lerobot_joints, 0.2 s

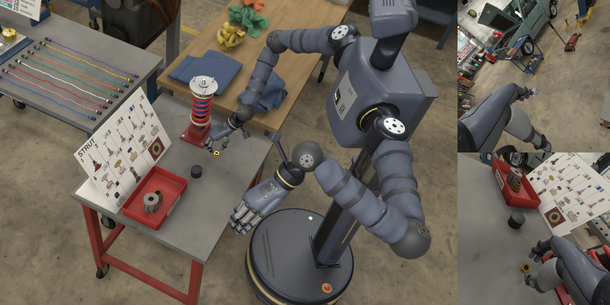R joints 47 46 -104 88 -2 -36 95, 467 -231 37, 0 0 -100, 99 15 0, 31, tips 15 24 124, 24 70 125, 6 70 125, -10 40 66, -21 39 60. L joints 94 84 -70 117 70 -91 55, 470 430 552, 0 0 -100, -91 -42 0, 96, tips 15 12 123, 21 -106 124, 4 -106 125, -13 -107 122, -28 -104 102. Torso joints 860. Base. Camera 694 1038 1512, -14 -64 -76, -99 8 11
{"right_j1.pos": 46.8, "right_j2.pos": 45.7, "right_j3.pos": -104.1, "right_j4.pos": 87.7, "right_j5.pos": -1.9, "right_j6.pos": -36.1, "right_j7.pos": 94.5, "right_grip.pos": 33, "right_thumb_x.pos": 14.7, "right_thumb_y.pos": 23.7, "right_thumb_z.pos": 124.2, "right_index_x.pos": 23.7, "right_index_y.pos": 70.5, "right_index_z.pos": 125.2, "right_middle_x.pos": 6.5, "right_middle_y.pos": 69.9, "right_middle_z.pos": 125.2, "right_ring_x.pos": -9.9, "right_ring_y.pos": 40.4, "right_ring_z.pos": 65.8, "right_little_x.pos": -21.3, "right_little_y.pos": 39.0, "right_little_z.pos": 59.8, "left_j1.pos": 93.8, "left_j2.pos": 83.9, "left_j3.pos": -69.6, "left_j4.pos": 117.2, "left_j5.pos": 70.4, "left_j6.pos": -90.7, "left_j7.pos": 54.6, "left_grip.pos": 100, "left_thumb_x.pos": 15.1, "left_thumb_y.pos": 12.0, "left_thumb_z.pos": 123.1, "left_index_x.pos": 21.1, "left_index_y.pos": -105.7, "left_index_z.pos": 124.2, "left_middle_x.pos": 4.0, "left_middle_y.pos": -106.2, "left_middle_z.pos": 125.3, "left_ring_x.pos": -12.5, "left_ring_y.pos": -106.9, "left_ring_z.pos": 121.6, "left_little_x.pos": -28.1, "left_little_y.pos": -104.4, "left_little_z.pos": 102.2, "t1.pos": 860.3, "forward.pos": 0.0, "left.pos": 0.0, "turn_left.pos": 0.0}

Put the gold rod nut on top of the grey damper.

{"right_j1.pos": 44.3, "right_j2.pos": 43.7, "right_j3.pos": -102.7, "right_j4.pos": 84.0, "right_j5.pos": -3.6, "right_j6.pos": -35.5, "right_j7.pos": 96.3, "right_grip.pos": 33, "right_thumb_x.pos": 14.8, "right_thumb_y.pos": 23.5, "right_thumb_z.pos": 124.2, "right_index_x.pos": 24.1, "right_index_y.pos": 70.5, "right_index_z.pos": 125.5, "right_middle_x.pos": 6.5, "right_middle_y.pos": 70.1, "right_middle_z.pos": 125.3, "right_ring_x.pos": -9.9, "right_ring_y.pos": 40.5, "right_ring_z.pos": 65.6, "right_little_x.pos": -21.0, "right_little_y.pos": 39.0, "right_little_z.pos": 59.9, "left_j1.pos": 93.8, "left_j2.pos": 83.9, "left_j3.pos": -69.6, "left_j4.pos": 117.2, "left_j5.pos": 70.4, "left_j6.pos": -90.7, "left_j7.pos": 54.5, "left_grip.pos": 100, "left_thumb_x.pos": 15.1, "left_thumb_y.pos": 12.0, "left_thumb_z.pos": 123.1, "left_index_x.pos": 21.1, "left_index_y.pos": -105.7, "left_index_z.pos": 124.2, "left_middle_x.pos": 4.0, "left_middle_y.pos": -106.2, "left_middle_z.pos": 125.3, "left_ring_x.pos": -12.5, "left_ring_y.pos": -106.9, "left_ring_z.pos": 121.6, "left_little_x.pos": -28.1, "left_little_y.pos": -104.4, "left_little_z.pos": 102.2, "t1.pos": 860.3, "forward.pos": 0.0, "left.pos": 0.0, "turn_left.pos": 0.0}
